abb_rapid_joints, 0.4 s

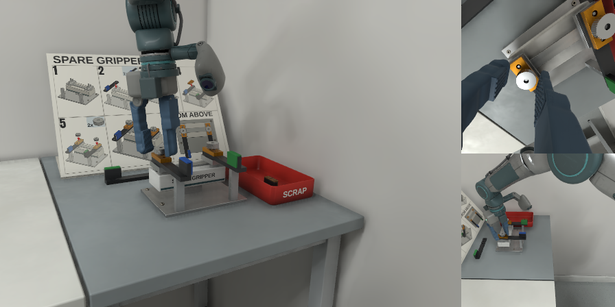R joints 28 63 61 -7 58 -161, 647 -353 100, -8 -8 -99, -67 -73 11, 40. Torso joints 301. Base. Camera -23 -195 280, 89 -38 -26, -39 -92 3
MoveAbsJ [27.6,63.1,60.8,-7.4,57.8,-160.9], vmax, fine, tool0;
g_MoveTo 39.9;
Set_torso [301.5];
Set_base [0.0,0.0,0.0];

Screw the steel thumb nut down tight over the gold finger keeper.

MoveAbsJ [27.2,62.8,61.3,-8.1,56.6,-167.0], vmax, fine, tool0;
g_MoveTo 0.0;
Set_base [0.1,0.0,0.0];
